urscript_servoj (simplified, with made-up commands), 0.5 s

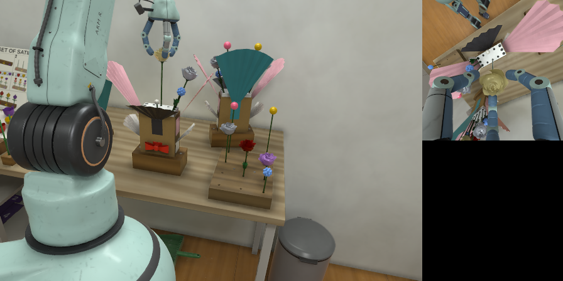R joints 31 20 75 4 86 -32, 429 -246 349, -11 7 -99, 99 2 -11, 54, tips 0 -35 147, 30 18 146, -30 18 147. Torso joints 273. Base. Camera -524 -73 570, 83 -31 -47, -31 -95 7
servoj([0.5402, 0.3506, 1.3071, 0.0747, 1.4928, -0.5668])
rq_move(159)
set_thumb([0.000, -0.035, 0.147])
set_index([0.030, 0.018, 0.146])
set_middle([-0.030, 0.018, 0.147])
set_torso([0.273])
set_base([0.000, 0.000, 0.0000])

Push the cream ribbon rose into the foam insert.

servoj([0.5423, 0.3518, 1.2766, 0.0746, 1.5219, -0.5667])
set_index([0.031, 0.018, 0.147])
